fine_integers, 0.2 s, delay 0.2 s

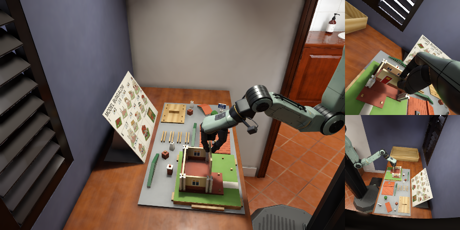R 510 226 185, 6 1 -100, 99 11 6, 0, tips 20 46 148, 23 65 150, 8 54 76, -13 52 68. Base. Camera 419 915 809, 27 -78 -57, -95 -32 -1
51021,22615,18505,20684,23116,689,0,1963,4559,14764,2270,6468,15017,796,5445,7598,-1337,5193,6768,0,0,0

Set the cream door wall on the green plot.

50783,22480,18126,20811,22515,823,0,2164,5939,14345,2440,5078,14522,796,5389,7616,-1335,5133,6796,13,-1,-1
